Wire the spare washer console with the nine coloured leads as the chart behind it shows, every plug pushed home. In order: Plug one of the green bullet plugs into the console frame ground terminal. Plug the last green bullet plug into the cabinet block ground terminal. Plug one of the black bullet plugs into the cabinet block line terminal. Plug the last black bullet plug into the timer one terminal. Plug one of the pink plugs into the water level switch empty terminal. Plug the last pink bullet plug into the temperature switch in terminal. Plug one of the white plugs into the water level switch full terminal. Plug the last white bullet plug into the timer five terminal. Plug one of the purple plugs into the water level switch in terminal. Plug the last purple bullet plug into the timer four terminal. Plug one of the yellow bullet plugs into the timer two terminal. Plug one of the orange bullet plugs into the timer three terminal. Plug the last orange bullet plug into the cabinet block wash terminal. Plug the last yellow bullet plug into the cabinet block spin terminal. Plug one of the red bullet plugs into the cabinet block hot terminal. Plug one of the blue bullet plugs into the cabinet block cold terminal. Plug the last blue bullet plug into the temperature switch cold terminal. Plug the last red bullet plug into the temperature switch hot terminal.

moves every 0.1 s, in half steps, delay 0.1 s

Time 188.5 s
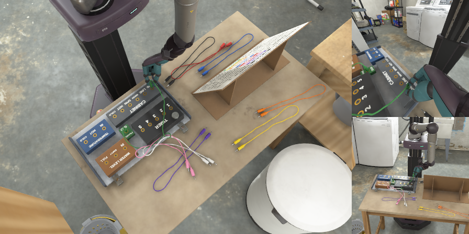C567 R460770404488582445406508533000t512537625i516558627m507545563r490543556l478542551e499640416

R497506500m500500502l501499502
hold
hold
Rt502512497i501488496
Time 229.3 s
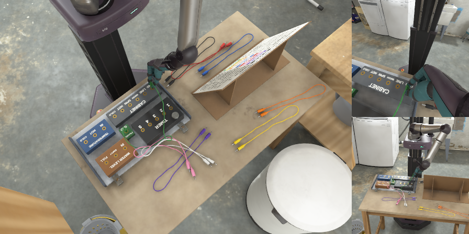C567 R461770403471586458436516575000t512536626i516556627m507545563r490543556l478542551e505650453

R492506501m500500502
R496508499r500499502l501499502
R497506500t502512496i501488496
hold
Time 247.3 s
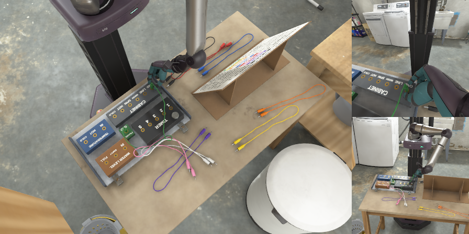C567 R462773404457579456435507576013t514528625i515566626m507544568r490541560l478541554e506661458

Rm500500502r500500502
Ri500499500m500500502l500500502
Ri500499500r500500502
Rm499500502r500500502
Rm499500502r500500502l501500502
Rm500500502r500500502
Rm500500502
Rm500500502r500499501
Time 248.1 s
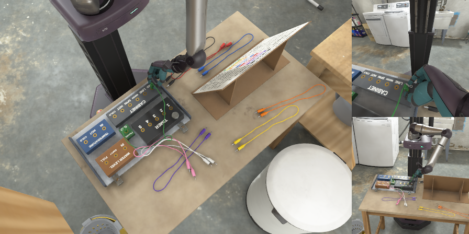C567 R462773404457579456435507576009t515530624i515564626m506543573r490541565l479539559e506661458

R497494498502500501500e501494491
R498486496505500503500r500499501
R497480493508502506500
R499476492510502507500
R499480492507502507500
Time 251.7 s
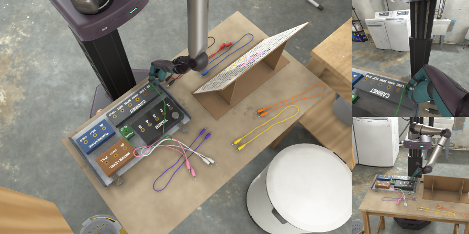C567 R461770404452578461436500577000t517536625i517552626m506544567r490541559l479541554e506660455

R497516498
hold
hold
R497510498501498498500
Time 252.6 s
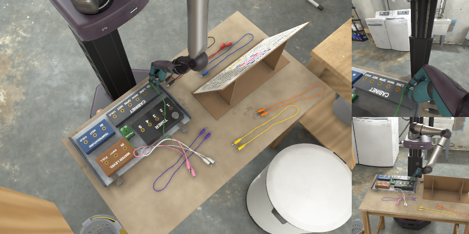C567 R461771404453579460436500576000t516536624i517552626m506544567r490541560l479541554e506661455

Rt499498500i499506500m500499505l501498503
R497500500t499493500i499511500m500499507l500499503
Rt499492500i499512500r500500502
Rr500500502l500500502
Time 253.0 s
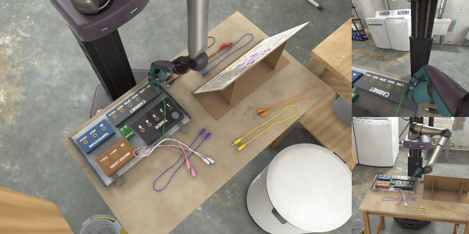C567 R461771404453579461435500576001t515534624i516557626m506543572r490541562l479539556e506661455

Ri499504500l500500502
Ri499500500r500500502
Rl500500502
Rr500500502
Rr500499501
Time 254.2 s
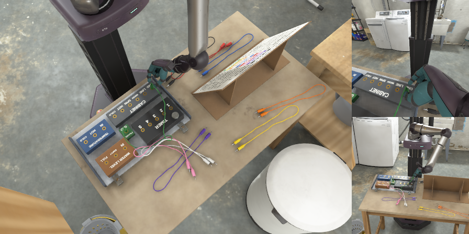C567 R462769404453579461435500576010t515529624i515565626m506543574r490540566l479539560e506659456

R522414486497502498500e484442526
R524414463492502494500e484454526
R523428447482504484500e484460526
R522442442472506478500e484460526
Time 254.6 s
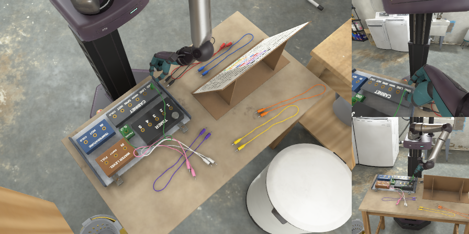C567 R466755403454579460436502577010t515529624i515565626m506543574r490540566l479539560e503649460

R521452439465508473500e484460518
R523454433462508471500
R524454429460510469500
R522450425462510468500
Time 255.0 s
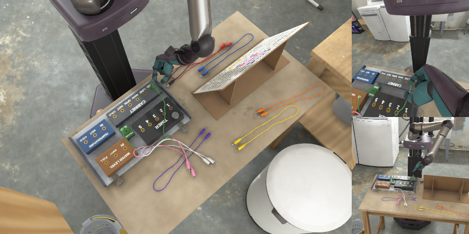C567 R471746392463577448441524577010t515529624i515565626m506543574r490540566l479539560e501642463

R522450425463512469500
R520448423463514469500
R519448425463514469500
R518448427463516469500
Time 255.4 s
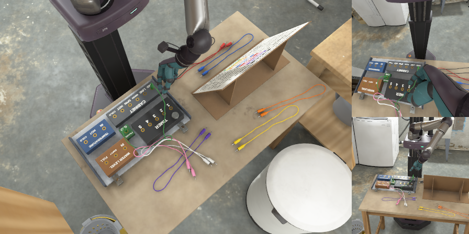C567 R475738379472570434453550572010t515529624i515565626m506543574r490540566l479539560e499637463

R514448432466516469500
R513448433466516469500
R512448438467518467500
R511448439467518467500
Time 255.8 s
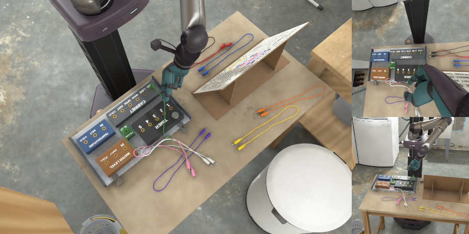C567 R479729367477560423471571564010t515529624i515565626m506543574r490540566l479539560e497632462

R510450444467518467500
R510452448467518467500
R511454454470520466500
R511456456471520465500
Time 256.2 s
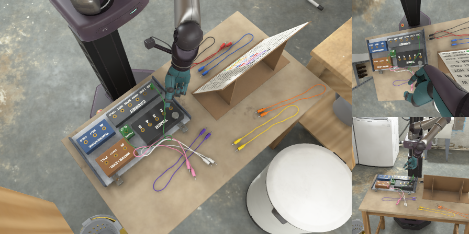C567 R481720356479548415492586551010t515529624i515565626m506543574r490540566l479539560e495629462

R511458461471520465500e485472497
R513460465472520463500
R516462470474520464500
R516464474475522463500
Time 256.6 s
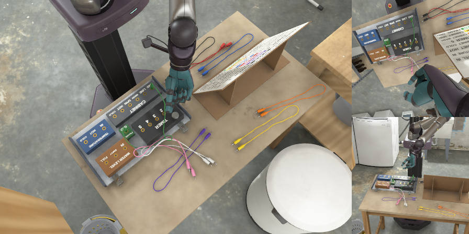C567 R484713349477538410516592535010t515529624i515565626m506543574r490540566l479539560e493624461

R518468478476522461500
R520470482476522461500
R523474489479520461500
R526478494479520461500
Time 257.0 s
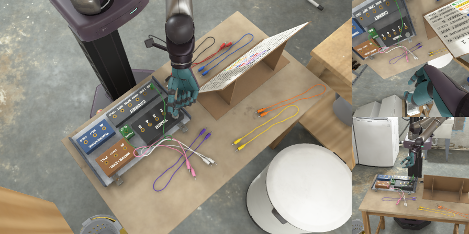C567 R487707345473531409540590519010t515529624i515565626m506543574r490540566l479539560e490620461

R529484501482520460500e468454487
R530490506483520458500e448426456
R530496514484520460500e422398416
R529498518486522461500e422406406
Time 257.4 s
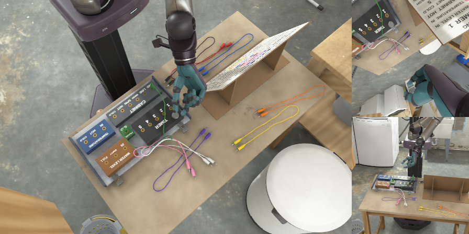C567 R493704345469528409561579503010t515529624i515565626m506543574r490540566l479539560e485613459

R538500527487520456500e442436427
R545504534488520455500e470470459
R545516547491520454500e494494484
R542526554492520455500
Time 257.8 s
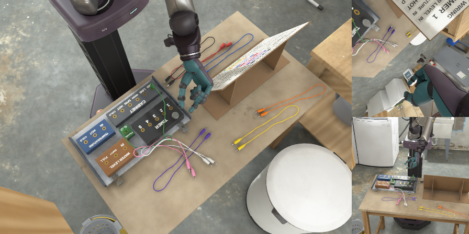C567 R498705348464529411578562489010t515529624i515565626m506543574r490540566l479539560e475601446

R537538565494520457500
R534546573497522456500
R528560586498522457500
R521568595501524457500
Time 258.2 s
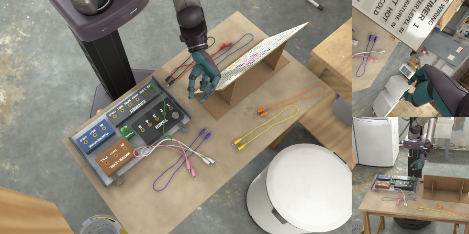C567 R505711359462535415589540477010t515529624i515565626m506543574r490540566l479539560e478603447

R509578605503524461500
R497582608505524465500
R483586608505524469500e541560556
R471586607504524473500
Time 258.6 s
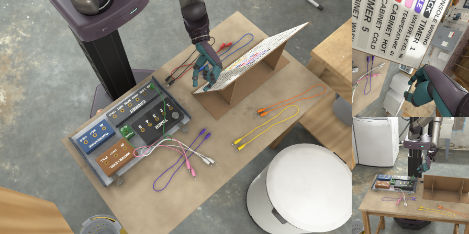C567 R508724376460546421592519464010t515529624i515565626m506543574r490540566l479539560e484610453

R459586603503524478500
R448584601506524482500
R437582595503524485500
R428580591504524488500
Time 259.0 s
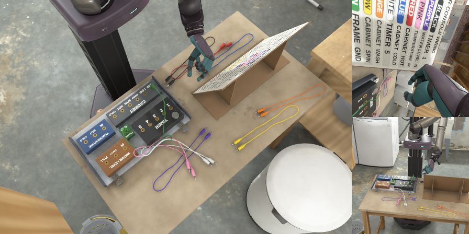C567 R502739394456553428588507452010t515529624i515565626m506543574r490540566l479539560e490621462

R420578585501526491500
R415576582500526493500
R414576576497526493500
R414576569498522496500
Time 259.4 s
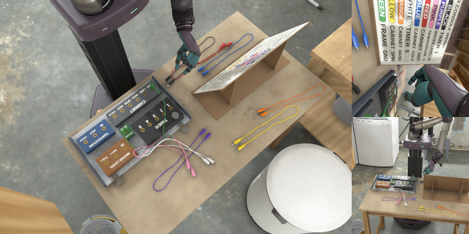C567 R490752409450557435580502440010t515529624i515565626m506543574r490540566l479539560e494632471

R429578552498516499500
R449576535
R470568518
R486556510
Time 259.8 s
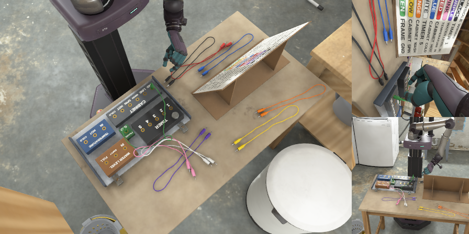C567 R478765419445557439574500433010t515529624i515565626m506543574r490540566l479539560e496647478

R495536504
R497518500
R498506499
hold
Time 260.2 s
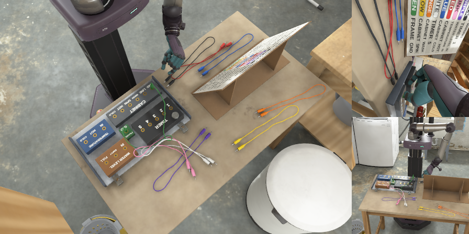C567 R476773420444557440573500432010t515529624i515565626m506543574r490540566l479539560e497655480

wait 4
R498498499
hold
hold
R496512499498500496500
R493528500496502495500e503534507
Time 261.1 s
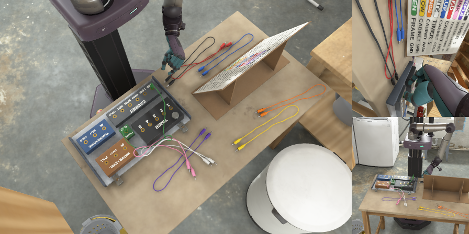C567 R476773420444557440573500432010t515529624i515565626m506543574r490540566l479539560e497655480

R493540500493502493500e503550510
R494544501493502493500
R494546501
R497544500
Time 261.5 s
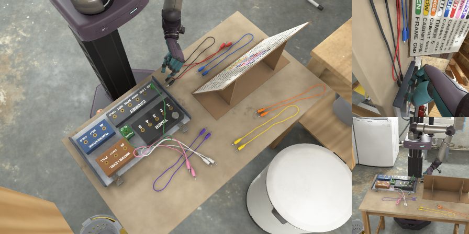C567 R475779420446557438573495431010t515529624i515565626m506543574r490540566l479539560e498662482

R497538500
R498530499
R500520497
R503512495
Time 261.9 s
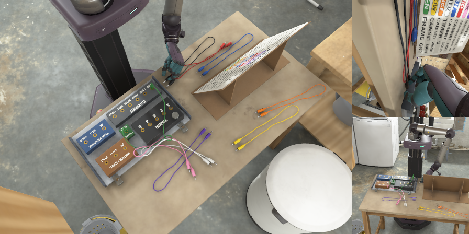C567 R475786420446557438573494431010t515529624i515565626m506543574r490540566l479539560e498669482

R503510495
R502510494
R501510496t503500501
Rt504505500i501495500
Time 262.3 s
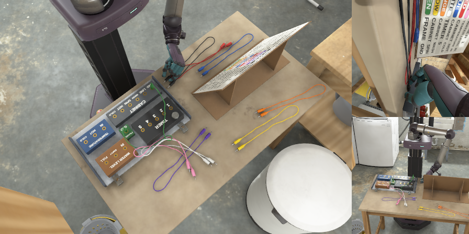C567 R476787420446557438573494431010t512528624i515564625m506543574r490540566l479539560e498671482

hold
Rt504507500i501495500
Rt503506500i501494500
Rt503506500i501494500
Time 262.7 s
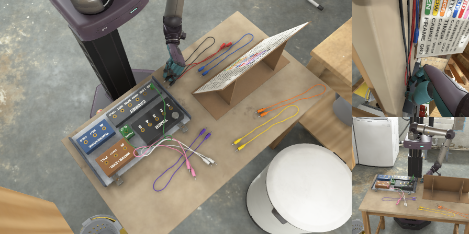C567 R476786419446556437573493432006t512532625i515561626m506543574r490540566l479539560e498671482

Rt503506500i501493500
Rt502506500i501491499
Rt503503499i501494498
Rt503507498i502490497m500500499r500500499l500500499
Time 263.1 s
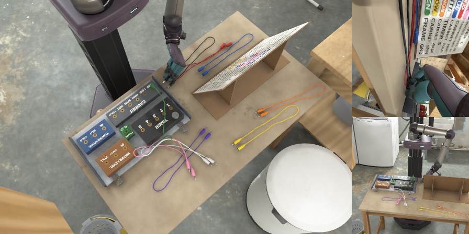C567 R476786419446556437573493432000t512536625i515559627m506543574r490540566l479539560e498671482

Rt503510496i502487495m500500497r500500497l500500497
Rl501500497
Rt503510497i503486495m500500497r500500497
Rt503509498m500500497r500500497l501501498
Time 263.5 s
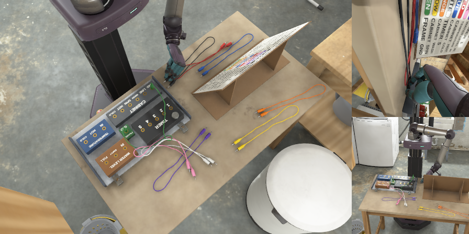C567 R476786419447556437573493432000t513537624i515559627m506543571r490540563l479540557e498671482

hold
R494510501m500500497r500500497l500500498
Rm500500497r500500497l500500498
hold
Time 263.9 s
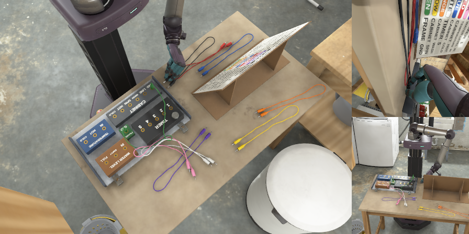C567 R476786419447556437573493432000t513537624i515559627m506544568r490540560l479540555e498671482

R496498499m500500497r500501498l500501498
R498476499
R500450497
R500422497t501508498i501488497m500501498r499501499l500501498e499420494
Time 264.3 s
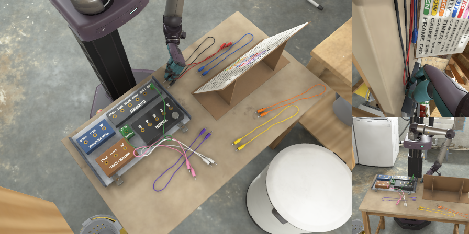C567 R476785419446557438573494432000t514536625i517558626m506544565r491541558l479541553e498670482

R501402498t501506498i500492498m500501499r499502499l500500499e495400489
R501384498m500500501r499501501l500500501e489382485
R503376492502498504500m500500503r500500502l500499502e482368477
R508376486507494510500r500499503l501499502e476360461
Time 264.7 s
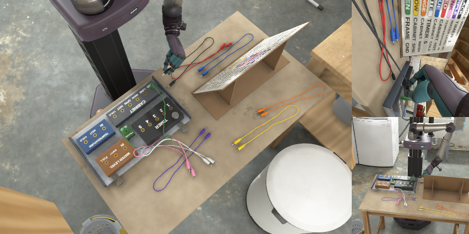C567 R477768419446558438573494432001t514535625i516557627m506544565r490542558l478541552e497654481

R512396476513490519500
R517426466520486527500t501510497i501492497
R517456456527484531500i501491497r500500499
R513474450531484532500t502511497i502490497m500500499r500501498l500501499
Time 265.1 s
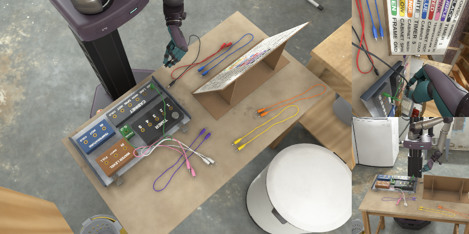C567 R479752415444557440577508436001t514535625i516557626m506545567r490541560l479540554e493632473

R505484447535484530500t502509498i502491498
R499490446538484527500t501507498i501493498
R492496445540484523500m500499501r500500501l500499501
R485500445542484520500
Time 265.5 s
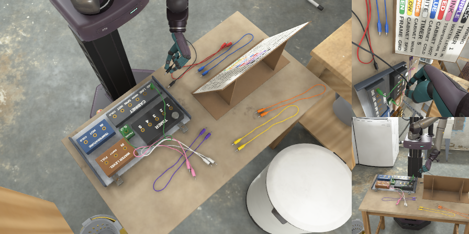C567 R481749406439558446578534448001t514535625i516558627m506545566r490542558l478541553e492621458

R478504448543486516500m500500502r500499502
R474506450546488511500
R469508454547490506500t501508498l501500501
R464506457549492503500t501509498i501492498
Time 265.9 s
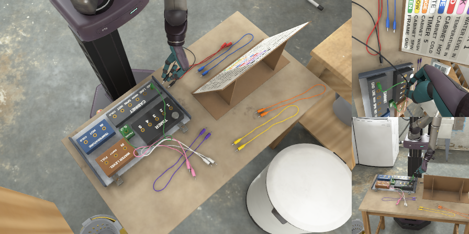C567 R478750398437565457578553465001t514535625i516558626m506544568r490541560l478540554e489614442

R459504464549494500500t501510497i501491497m500500499r500501499l500501500
R458500470550496496500t501511497i502489497m500500498r500501498l500501499
R457498474549498490500i502488496m500500497l500501498
R456496479548500487500t501509497i502489497r500500498
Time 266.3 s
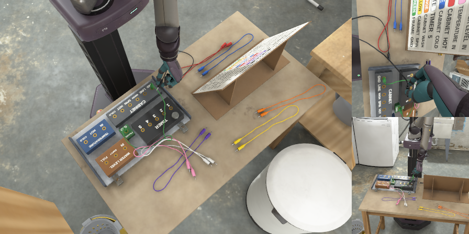C567 R471752393438574474579560485000t514536625i516558627m507544566r490542559l478541554e482610425

R456494483546502484500t502510497m500500498
R458494490545504481500i502488496r500501498l500500499
R460494494545506478500t501510497i501489497
R461496497545508475500t501509497i501490497
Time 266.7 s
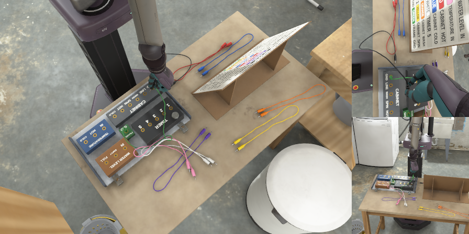C567 R465751391445584496584555499000t514536625i516557627m507544564r490543557l478541552e468606403

R461498499541510473500t501510497e406512411
R464498502540512472500t501511497i502488496e409518418
R468498504538514471500t501509497i501492497e413524426
R469498505536516469500t501507498i501493498m500500501r500499501l501500501e418530432
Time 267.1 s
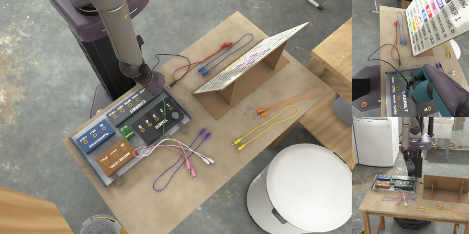C567 R459751392459589520591541506000t513535625i516557627m507544564r490543557l478541552e452607388

R471498506535518468500m500500502r500499502l501499502e420536436
R472500505533518467500t501508498m500500503r500499503e421542439
R475502504533518467500l500499502e421548439
R478506504531520466500
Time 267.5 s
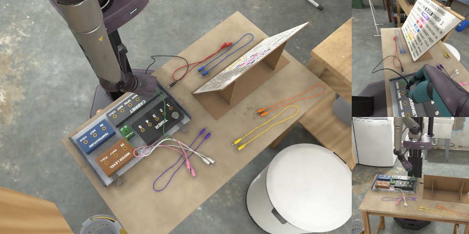C567 R456751393478589541597522504001t513535625i516558627m507544567r490542559l479540554e438612378

R479516505528520468500
R481532506522518472500
R485552507517512480500
R491570506509508487500
